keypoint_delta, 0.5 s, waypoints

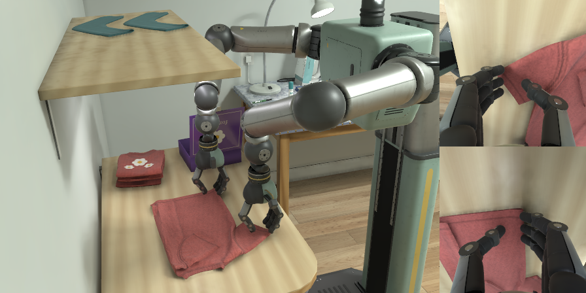R -67 718 1256, -1 100 1, 96 1 27, 25, tips 0 -22 145, 23 21 147, 0 21 147, -23 21 147. L 76 719 1037, 1 100 -1, -96 0 -27, 30, tips 0 24 145, 23 -23 147, 0 -23 147, -23 -23 147. Base. Camera 750, -2 41 91, 100 5 0

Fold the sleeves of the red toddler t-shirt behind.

R501513500496501498505501500t500500500i500500500m500500500r500499499 L502514500496500500505500502t500500500i500501500m500500500r500500500 B500500500
